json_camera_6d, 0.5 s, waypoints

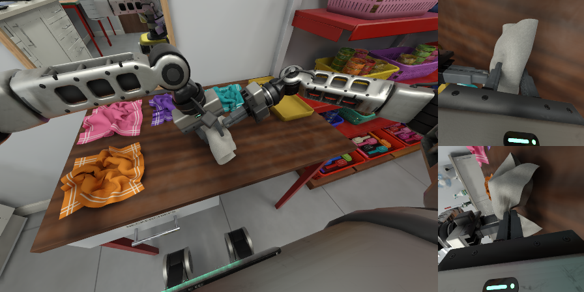R 26 -72 444, -83 52 19, 45 44 77, 3. L -16 -30 419, 34 51 79, -88 46 8, 36. Base. Head -17 50. Camera 1102, 0 -64 -77
{"right": {"position": [0.026, -0.072, 0.444], "rotation": [-0.320, -0.730, 0.604, 0.452, 0.442, 0.774], "gripper": 0.003}, "left": {"position": [-0.016, -0.030, 0.419], "rotation": [0.321, 0.726, -0.608, -0.885, 0.459, 0.080], "gripper": 0.036}, "base": [0.000, 0.000, 0.000], "head": [-0.300, 0.876]}

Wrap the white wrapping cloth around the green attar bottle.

{"right": {"position": [0.008, -0.047, 0.469], "rotation": [-0.317, -0.731, 0.605, 0.501, 0.412, 0.761], "gripper": 0.001}, "left": {"position": [-0.035, -0.003, 0.445], "rotation": [0.320, 0.731, -0.603, -0.923, 0.384, -0.024], "gripper": 0.029}, "base": [0.000, 0.000, 0.000], "head": [-0.300, 0.876]}
